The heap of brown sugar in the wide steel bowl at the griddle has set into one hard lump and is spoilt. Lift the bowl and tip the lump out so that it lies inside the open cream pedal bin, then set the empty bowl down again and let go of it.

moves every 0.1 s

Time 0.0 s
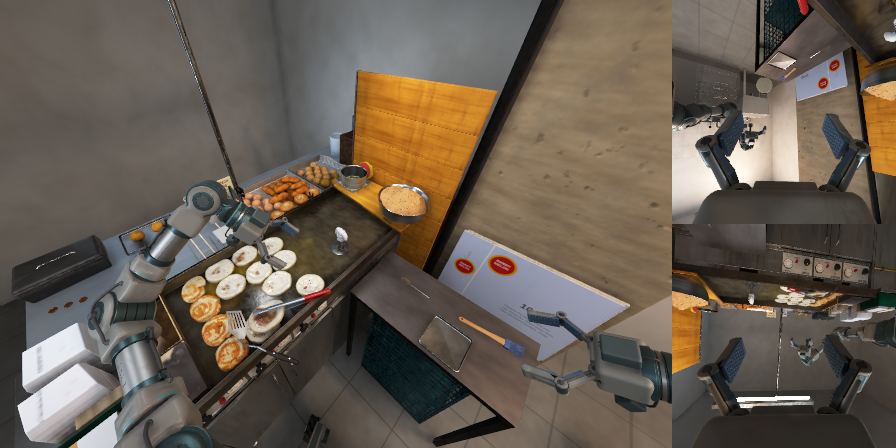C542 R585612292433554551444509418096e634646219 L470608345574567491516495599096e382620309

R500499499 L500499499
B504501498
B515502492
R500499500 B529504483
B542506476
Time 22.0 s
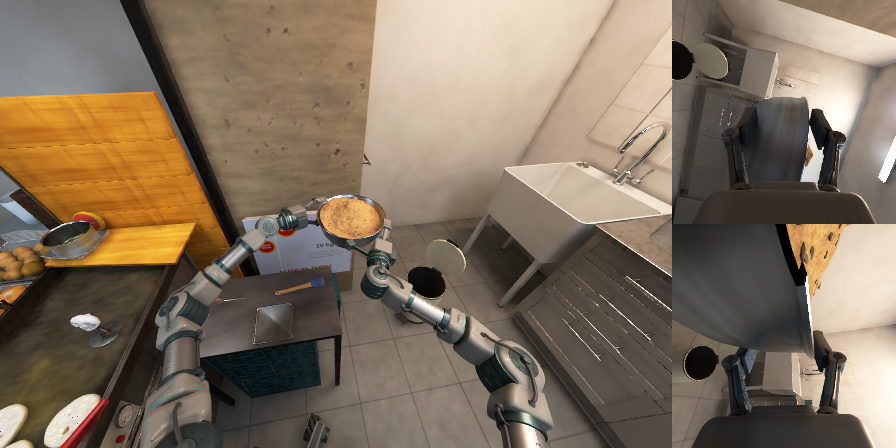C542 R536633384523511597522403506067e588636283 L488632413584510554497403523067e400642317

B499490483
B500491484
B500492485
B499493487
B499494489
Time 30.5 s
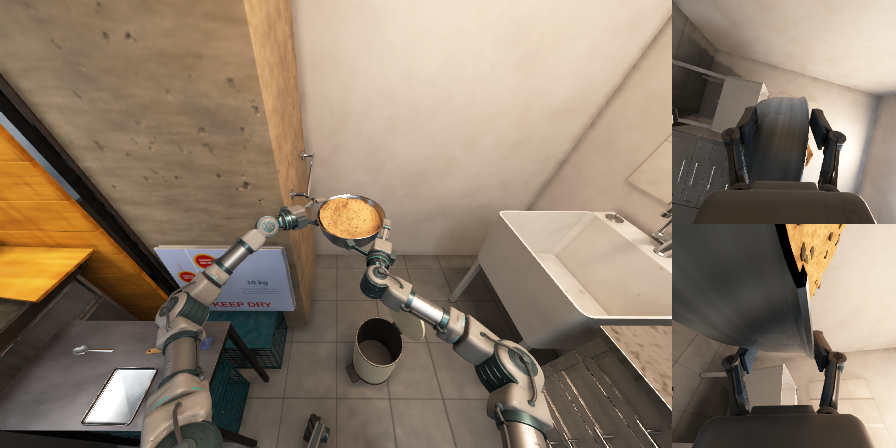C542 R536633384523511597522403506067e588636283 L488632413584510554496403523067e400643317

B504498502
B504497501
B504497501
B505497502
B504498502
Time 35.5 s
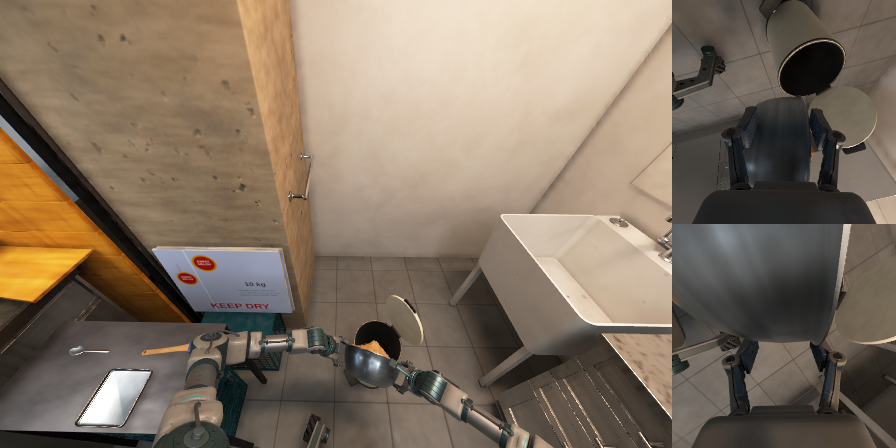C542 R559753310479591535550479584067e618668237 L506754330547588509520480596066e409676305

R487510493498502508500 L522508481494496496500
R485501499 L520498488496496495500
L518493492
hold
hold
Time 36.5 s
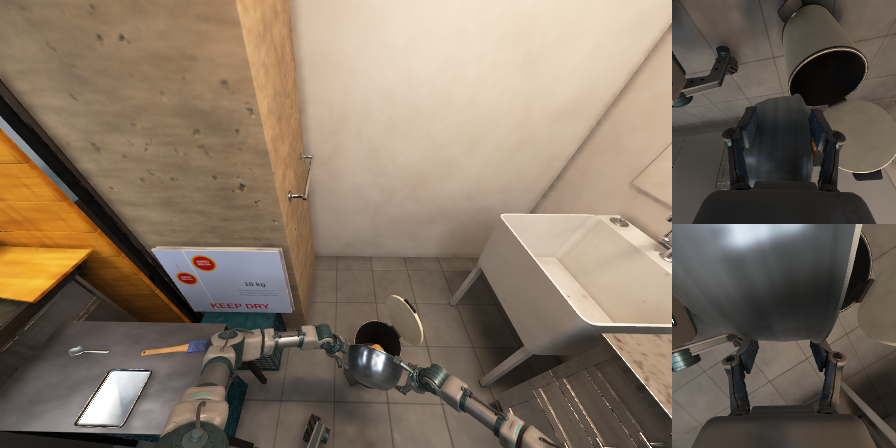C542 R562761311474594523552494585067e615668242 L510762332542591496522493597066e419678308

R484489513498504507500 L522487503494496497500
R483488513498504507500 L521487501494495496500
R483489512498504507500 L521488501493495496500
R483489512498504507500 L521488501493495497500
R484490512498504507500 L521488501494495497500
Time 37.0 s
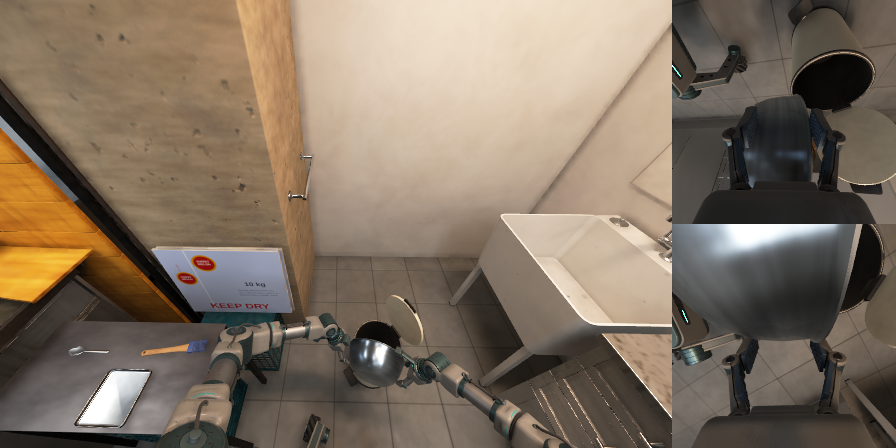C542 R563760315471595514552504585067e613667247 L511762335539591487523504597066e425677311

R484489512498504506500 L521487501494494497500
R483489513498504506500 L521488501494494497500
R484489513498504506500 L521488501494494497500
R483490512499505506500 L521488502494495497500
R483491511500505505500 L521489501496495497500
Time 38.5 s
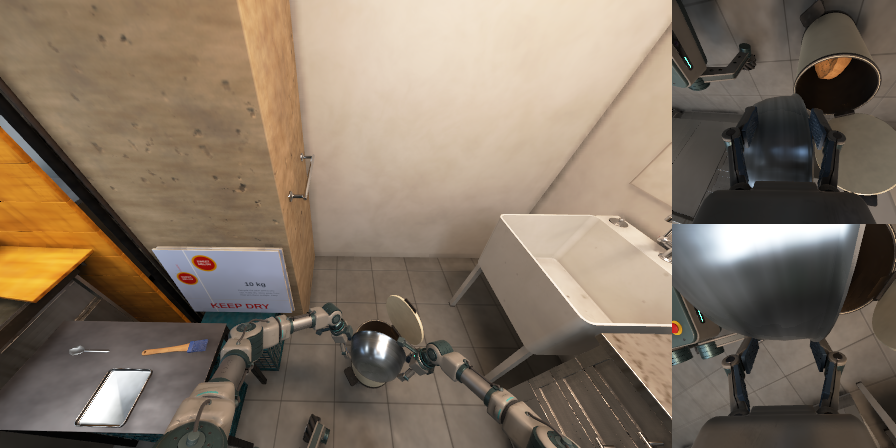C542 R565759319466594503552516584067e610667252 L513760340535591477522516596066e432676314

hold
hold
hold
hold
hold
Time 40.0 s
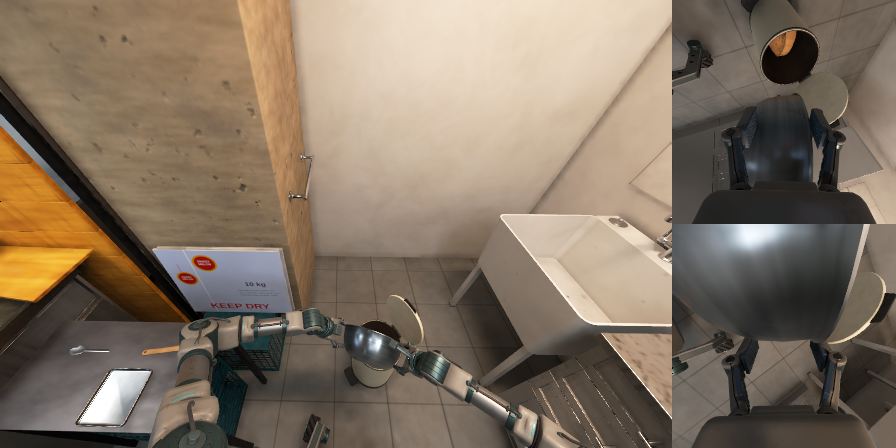C542 R556728323484589543551470581067e620659245 L505730344551584516520470593066e402664311

R466455530516503499500 L503456522510500487500
R467454531516502499500 L503454523510500488500
R468454530516502499500e483500525 L505454522509500488500e490486501
R469455529516502500500e482499525 L506454523510501487500e492486502
R469454529516502500500e481499525 L506453522510501487500e493487501
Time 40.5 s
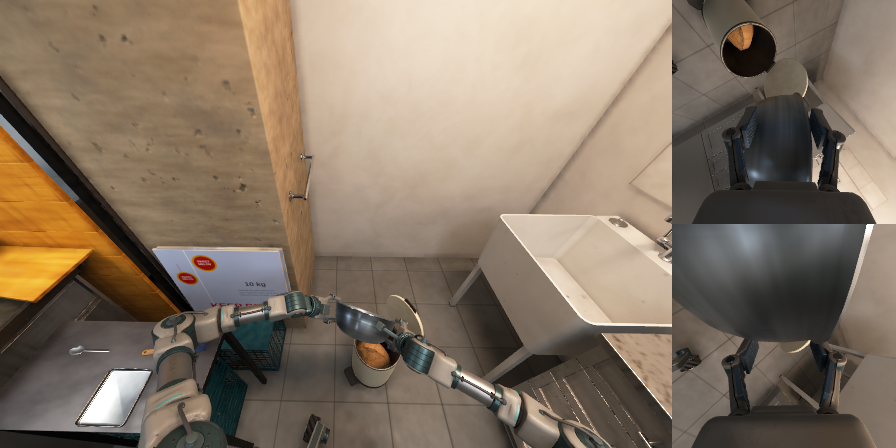C542 R549707336496578562548447570067e615657255 L498709359562572531519448583066e392654310

R469454528516502500500e480498525 L507453522510501487500
R471453529516501500500 L508451522510501487500
R472453528516501500500 L509451522510501487500
R472453528516501500500 L509450522510501487500
R473453528516500500500 L510451521509501487500
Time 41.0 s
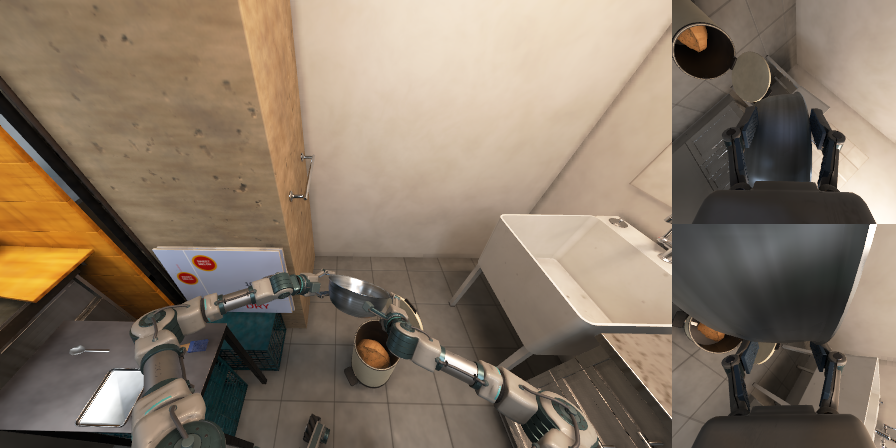C542 R542685350506562578543428554067e608652266 L492688374570557543516429568066e387645308

R474452528516500500500 L511450521509501487500
R475452527516500500500e478489523 L512450521509502486500
R475452527516500500500 L513449521510502486500
R476452527516499500500 L513448521510502487500e509494510
R476452526516499500500 L514448521509502487500e512498511
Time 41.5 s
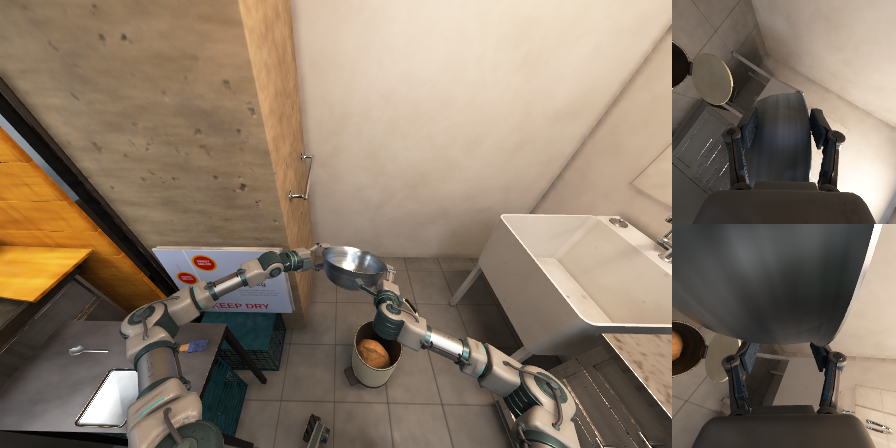C542 R538663363515542590536413535067e601644276 L489664389577538550509414551066e386639309

R477451527516498499500 L514447521509503487500e515504512
R478452526515498499500 L515448520509503487500e518509513
R479451526515498499500 L516448519509503487500
R480453525515498499500 L517449518509503487500
R481456523514497499500 L517453515508503487500
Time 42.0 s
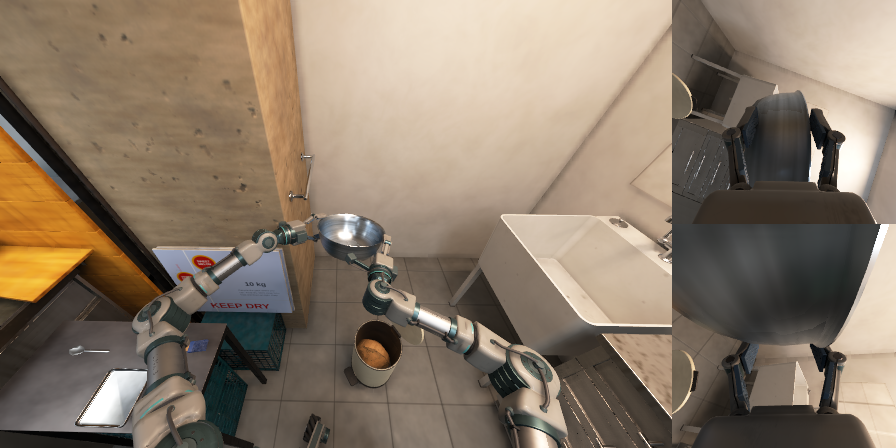C542 R536641375521522595527405516067e592635283 L487642403582520553502405532066e392640313

R481464519512496500500 L517461510505503489500
R482472513509496501500e485492508 L518470505503504490500
R483482507e488496506 L519481498
R484492503504495504500e491501504 L519490493498503493500
hold
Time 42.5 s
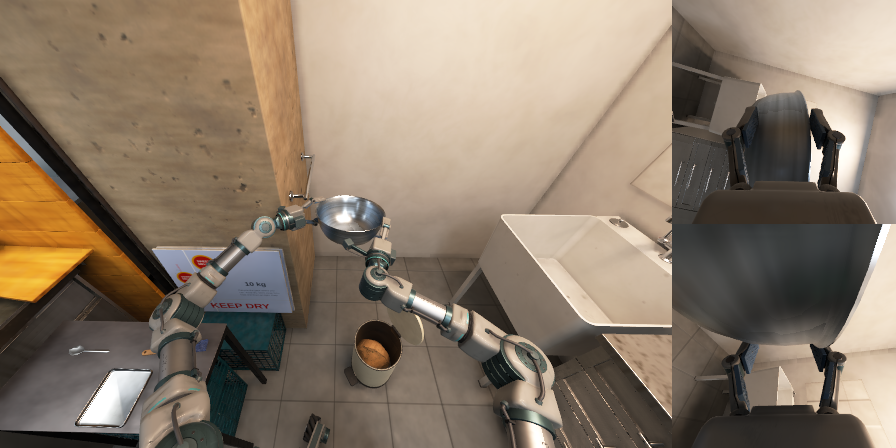C542 R535629382523509597521402504067e589630285 L487629411584508554496402521066e397642316

hold
hold
B496503500
B488508501
B479514502
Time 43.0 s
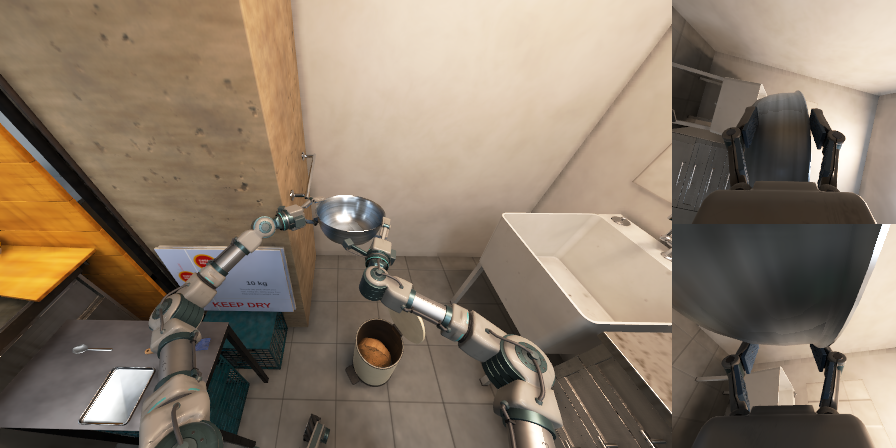C542 R534629382523509597522402504067e588630285 L486629410584509554497402521066e396642317

B471520503
B464525504
B457529505
B452532505
R481497501 B447535506
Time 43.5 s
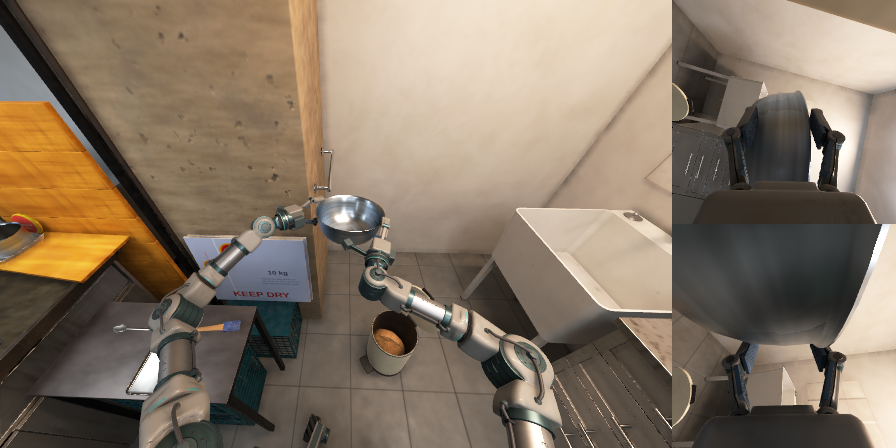C542 R534629382523509597522402504067e587630285 L486629411584508554496402521066e395642316

B445536506
B443538506
B443538506
B443538506
B446536506
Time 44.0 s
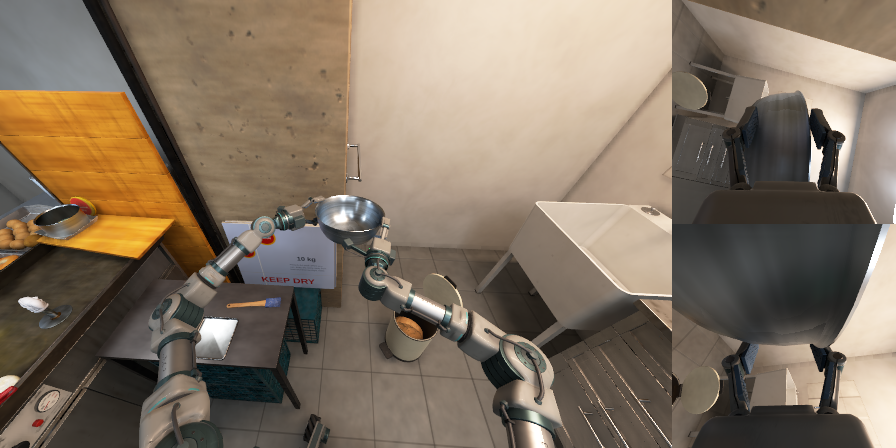C542 R534628382523508597521402503067e592630287 L486629411584508554496402521066e400642319

B450533506
B455530505
B461526504
B468521504
B476516503
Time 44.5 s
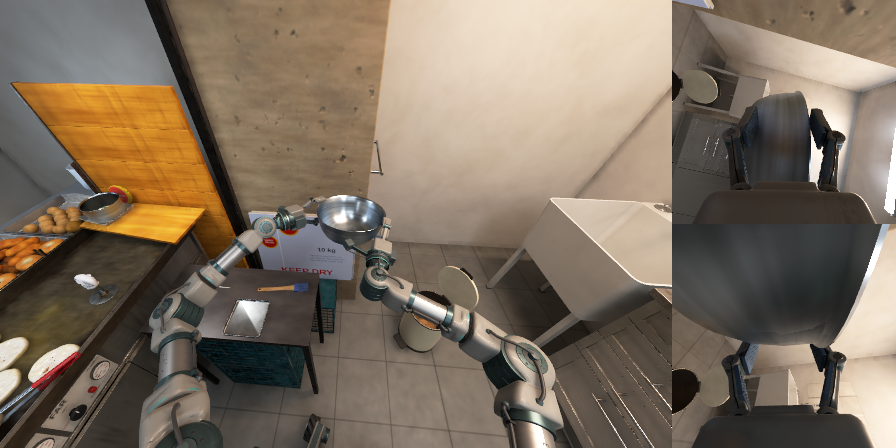C542 R536628382523508597521402503067e593630286 L488629411584508554496402521066e400642318

B484511502
B493505501
B499504502
B502510506
B504520510
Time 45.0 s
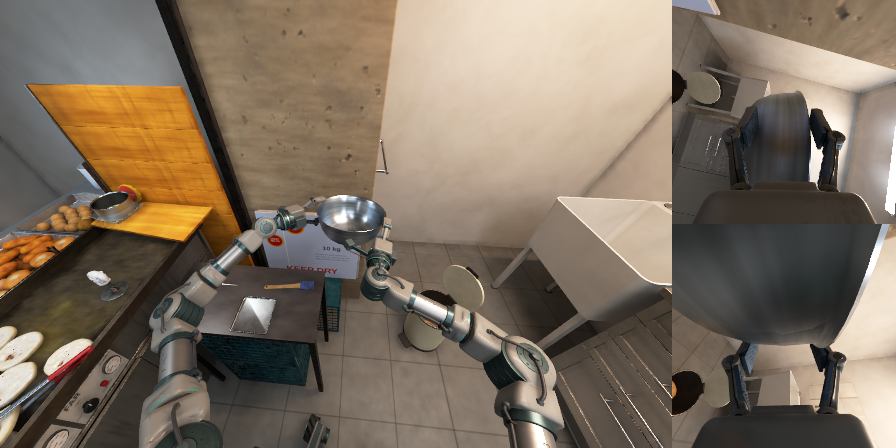C542 R534629383523508597522403503067e588630285 L486628411584509554497402521066e396642317

B506530515
B507539520
B508546524
B508551527
B509557531
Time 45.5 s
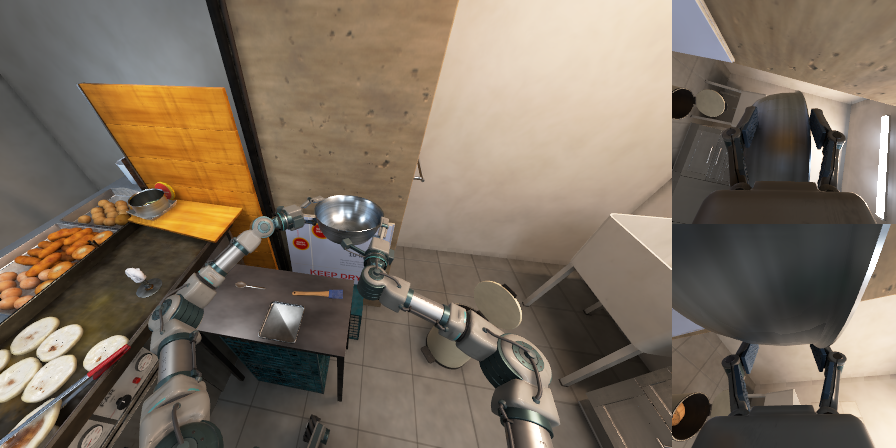C542 R532629383523509597522402503067e585630286 L485628411584508554496402521066e394643317

B510560533
B511564536
B511567537
B511570538
B511569538
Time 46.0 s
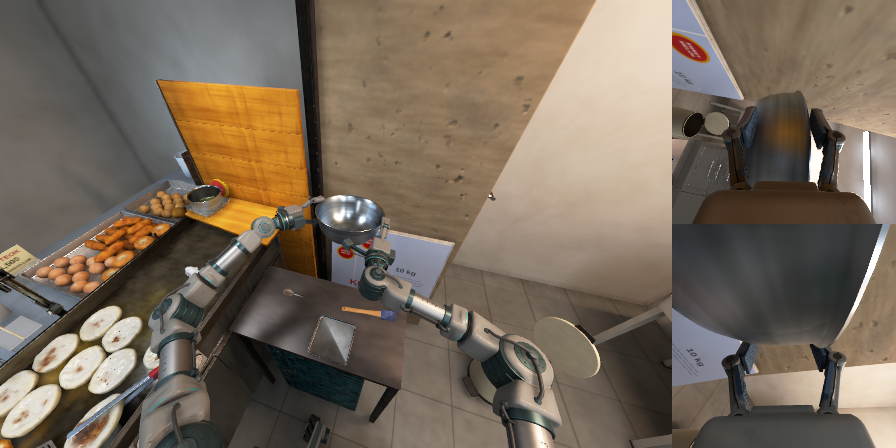C542 R534629382523509597522402503067e587630285 L486629411584508554496402521066e395642316

B511569538
B510567536
B510563534
B509558532
B509552529
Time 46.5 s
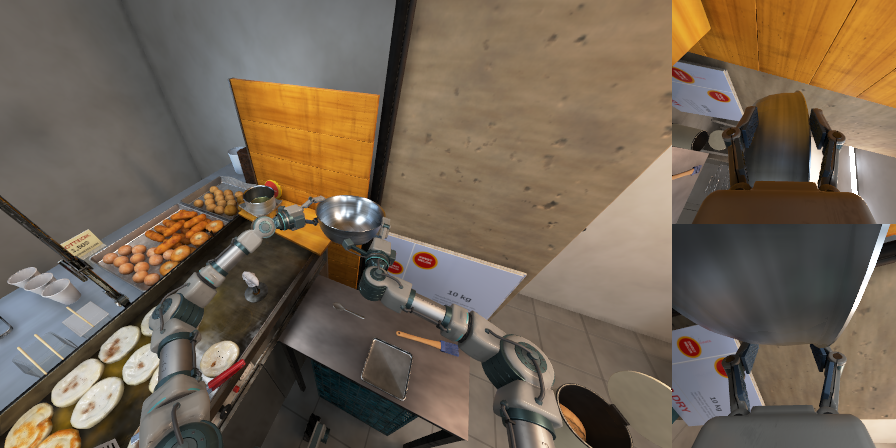C542 R535629382523509597521402504067e594630282 L487629410584508554496402521066e402642315

B508546525
B506538521
B505530517
B504522512
B503513507
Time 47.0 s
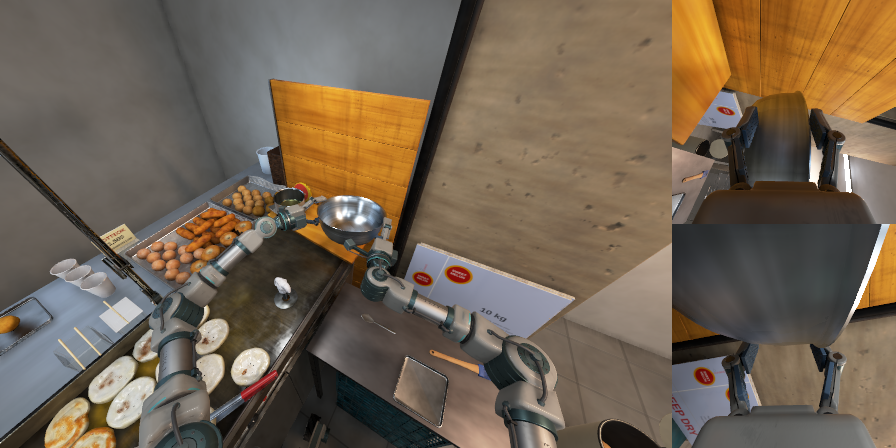C542 R536629381523509597521402504067e593630283 L489629410584508554496402521066e401642316

hold
hold
hold
hold
hold
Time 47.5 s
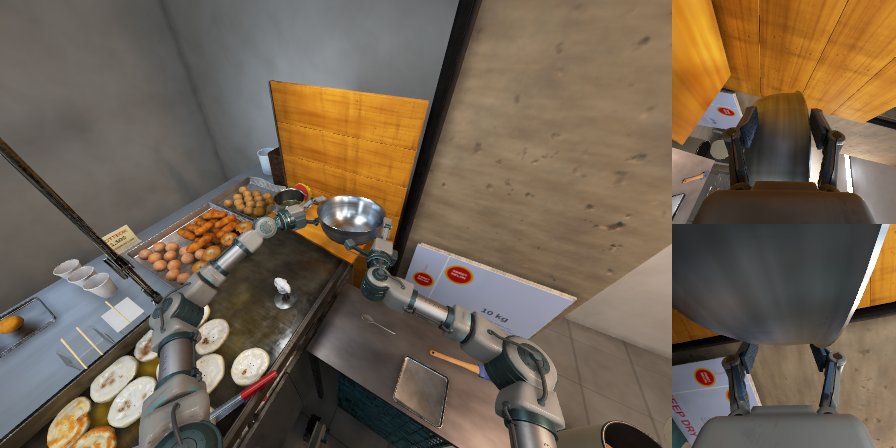C542 R535628382523508597522402503067e590630285 L487628411584508554496402521066e397642317

hold
R479506510503495504500 L514505498498502494500 B500500500
R481517519504493504500 L513515505498501494500
R482528527505492504500 L514525512499500494500
R483533531505492504500 L515530516499500494500
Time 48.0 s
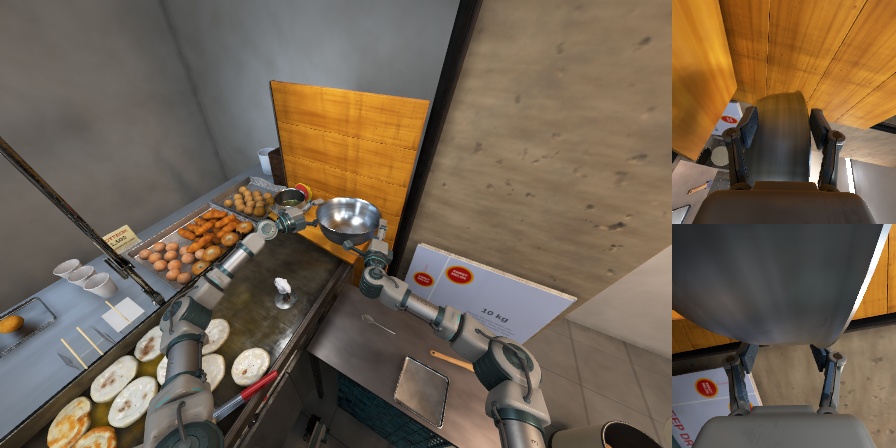C542 R534638391520506598522402501067e586634286 L485637417582506557495402518066e400647317

R483533528504492504500 L517531515499501494500
R484529522 L518529510498501494500
R486525516503494504500e479513504 L521525506
R487520511 L523520502
R487513507 L522513498
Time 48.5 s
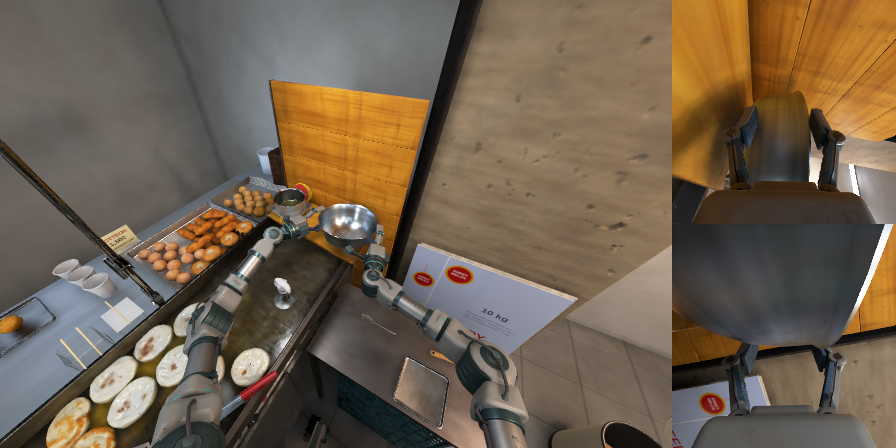C542 R535653400517504598522402500067e580642286 L486652426580505559494402516066e412657319

R485508503 L520509494
R483504500 L519505492
R482503499 L518503491
L518500492
hold
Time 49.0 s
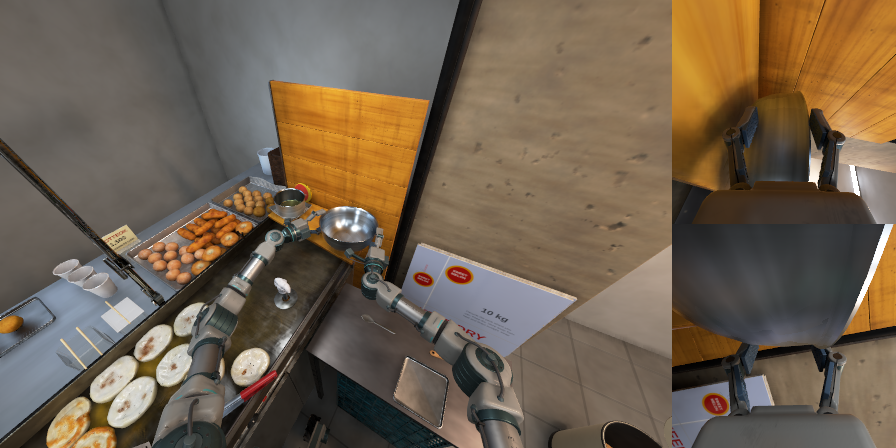C542 R535657401517504598521402500067e578644286 L486655427580505560494402516066e414659319

L519498492
R483497501
hold
R483497500502495504510 L518498492497503495510
R486497499502497504508 L515498494497502495509
R490497497502499504500 L511498496497500495500
R498494495502501504500 L504496499498498495500
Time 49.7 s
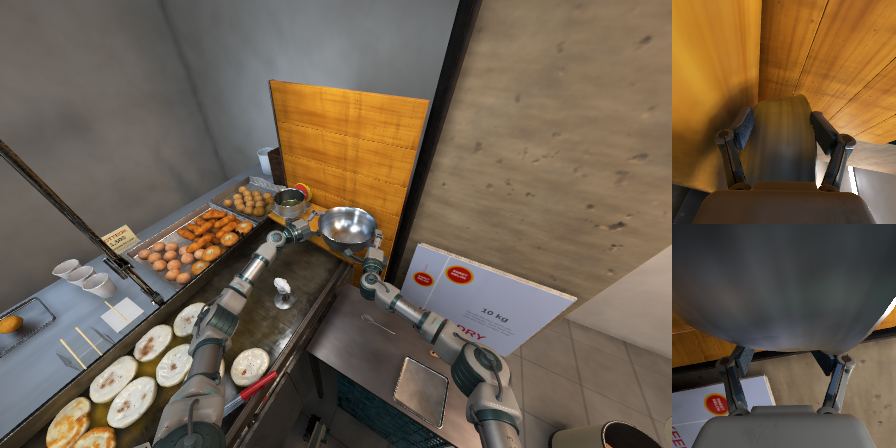C542 R534657401517504598522402500075e578645286 L487656426580504560492402517076e414660318

R503495492502502503500 L498495500498497496500
R507495489501503502500 L491495500499496498500
R509495485501504502500 L485494498500496499500e491497498
R506492478 L480492492
R502490472 L476489486500499499500
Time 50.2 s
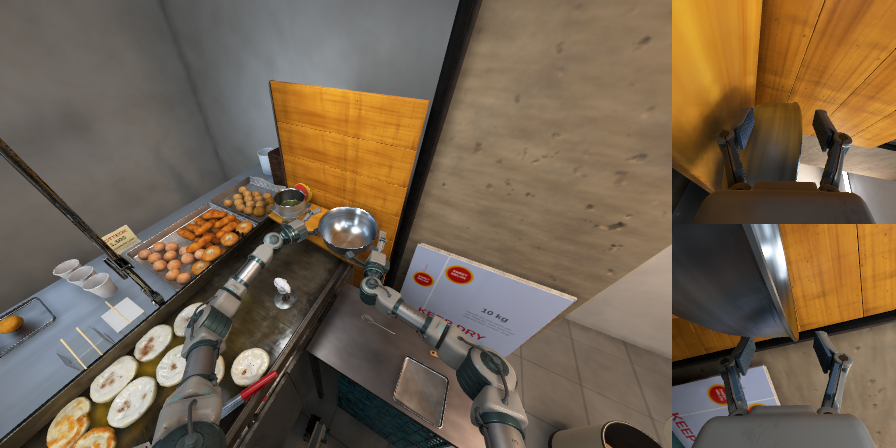C542 R537656394523503597525403497075e582646284 L481655426576503565488402518075e409659316

R499484468e516496495 L475483481
R495478467 L477477477
R491471468 L480471474
R488468470 L482467473
R488467472 L484466473
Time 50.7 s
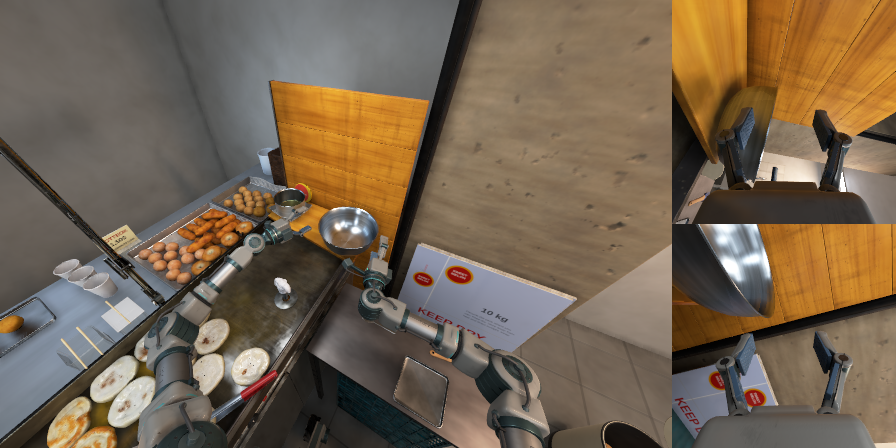C542 R533644378522503597525403497075e590643282 L469643415576502566488402518075e391652308

R488468473e499486504 L486468475
R491474478 L489474480
R494481484 L492481485
R497490492 L497490492
R499495497 L500495497500500500500
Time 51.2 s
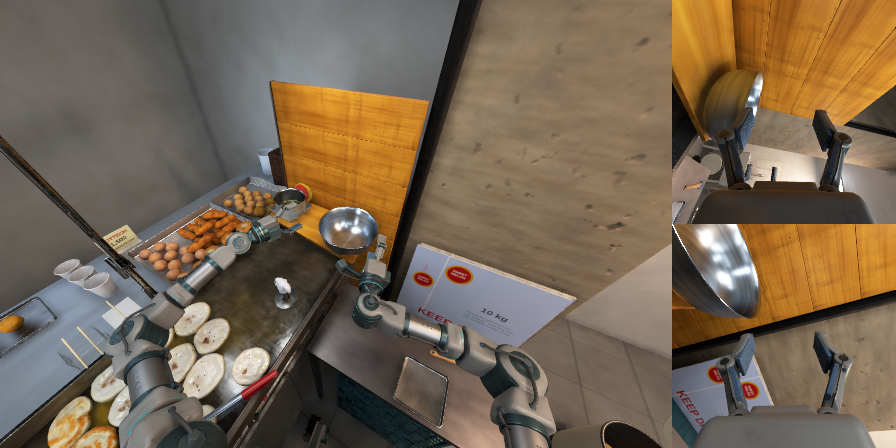C542 R529634369523503597525403497075e590639284 L464632406576502565488402518075e381642303

hold
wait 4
L501498499
hold
L501497499
hold
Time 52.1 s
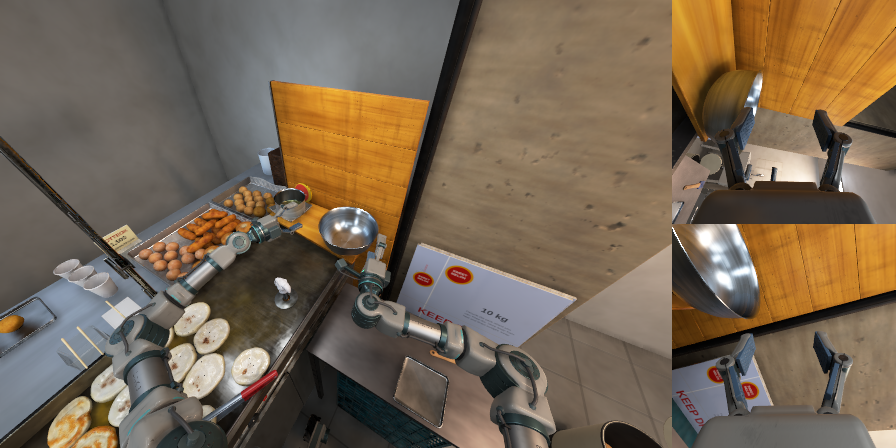C542 R529633369523503597525403497075e590638284 L464632406576502565488402518075e381642303

hold
hold
hold
hold
hold
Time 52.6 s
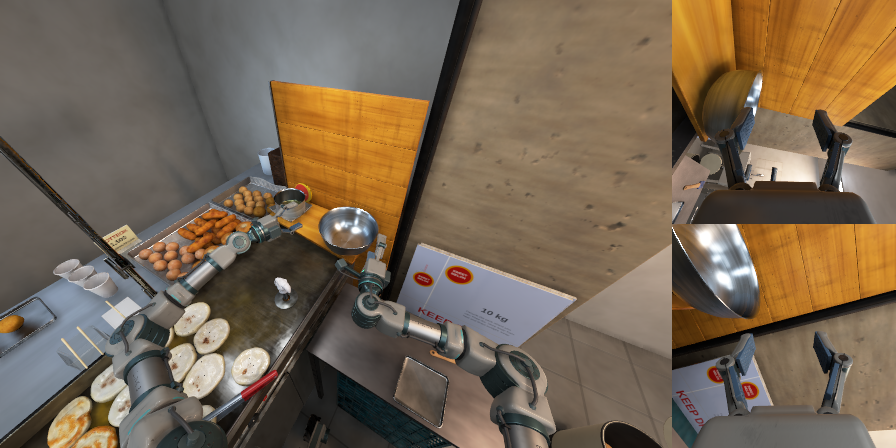C542 R529633369523503597525403497075e590638284 L464632406576502565488402518075e381642303

hold
hold
hold
hold
hold
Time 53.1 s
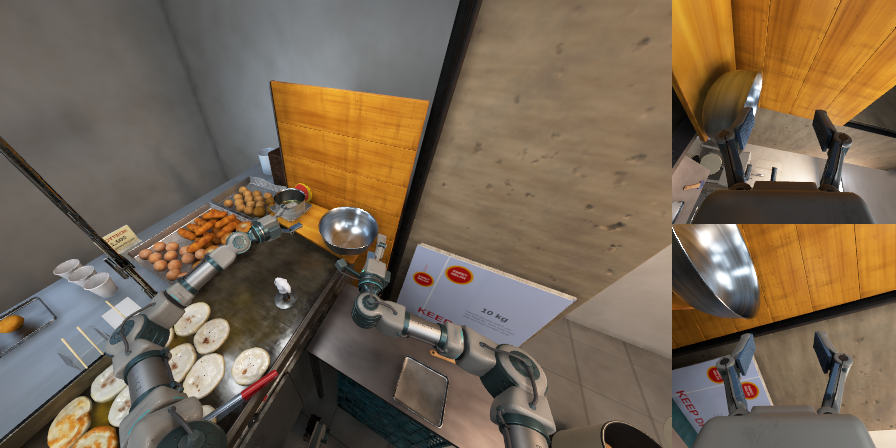C542 R529633369523503597525403497075e590638284 L464632406576502565488402518075e381642303

done
